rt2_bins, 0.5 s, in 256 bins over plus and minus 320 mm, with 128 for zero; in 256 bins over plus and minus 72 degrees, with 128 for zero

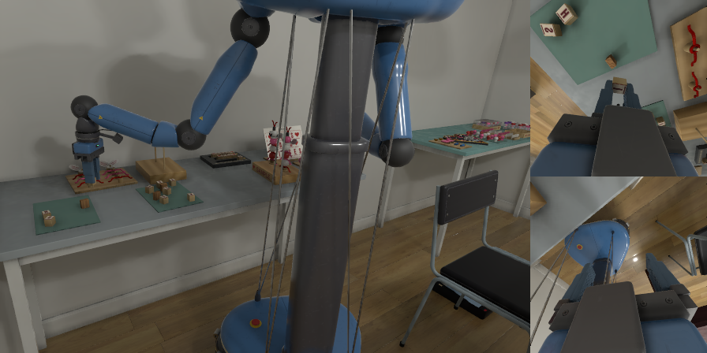R 219 -215 93, 0 0 -100, 0 -100 0, 94. L 150 698 102, 0 1 -100, 97 -23 0, 23. Base. Camera -983 403 512, 91 -22 -34, -22 -97 6

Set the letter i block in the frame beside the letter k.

0 128 128 128 128 128 128 0 170 77 131 136 130 63 208 128 128 128
